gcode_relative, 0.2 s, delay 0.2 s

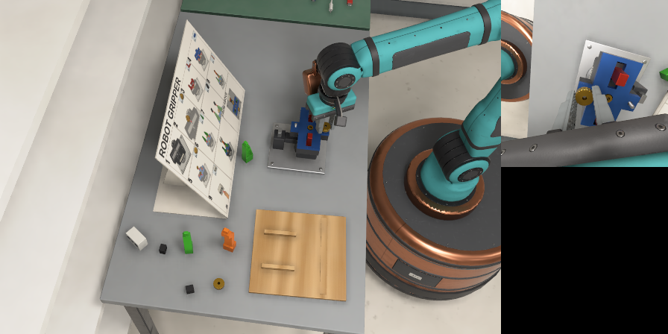R 545 -53 940, 0 0 -100, 100 3 0, 25. Camera 1012 660 2082, -18 -49 -85, -95 32 2

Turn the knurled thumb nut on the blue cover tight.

G91 G1 X0.0 Y-0.1 Z0.0 A0.0 B0.0 C-22.5 S0.4
